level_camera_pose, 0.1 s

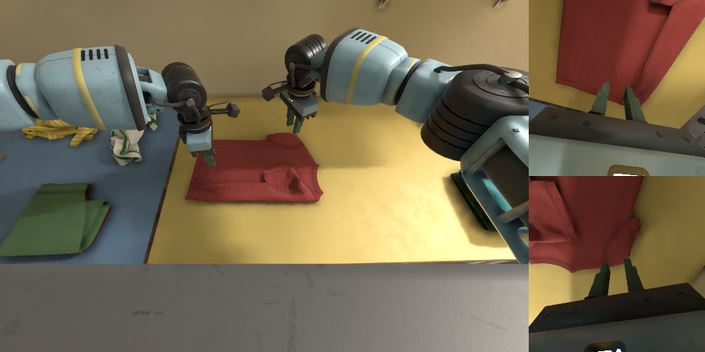R 90 434 457, 0 100 5, -47 -5 88, 26. L -147 436 336, 1 100 0, 14 0 -99, 26. Base. Head 0 58. Camera 518, 0 85 53, 100 0 0
R522609364500600505453495588026 L463609334501600500514500401026 B500500500 E500500

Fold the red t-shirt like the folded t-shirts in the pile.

R523609365500600505453496588026 L463609335501600500514500401026 B532490523
